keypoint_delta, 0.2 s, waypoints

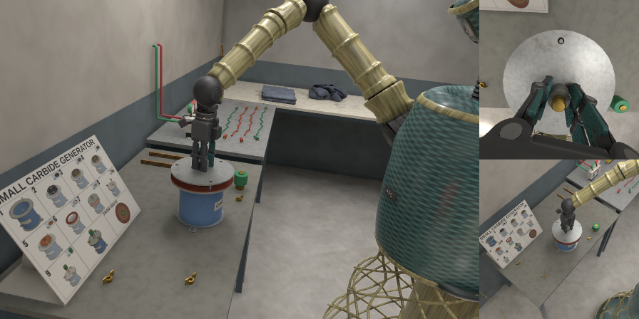R -73 461 969, -1 100 1, 40 0 92, 33. Camera 660, 4 41 91, 100 -10 0

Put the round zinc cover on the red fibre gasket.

R501504500512501529486501470
